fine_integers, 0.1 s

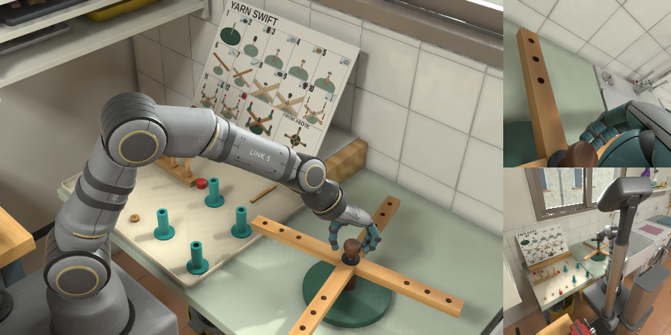R 487 -244 136, -2 1 -100, 73 -68 -2, 44, tips 13 11 104, 18 67 105, 3 68 105. Base. Camera -266 -717 991, 57 55 -61, 70 -72 0
48701,-24429,13605,-28625,-12523,169,4389,1299,1111,10408,1759,6742,10511,326,6778,10492,0,0,0

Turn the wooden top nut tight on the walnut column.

48838,-24582,13710,-24656,-19352,60,4384,1287,1130,10410,1744,6792,10502,327,6776,10500,-7,-15,-5
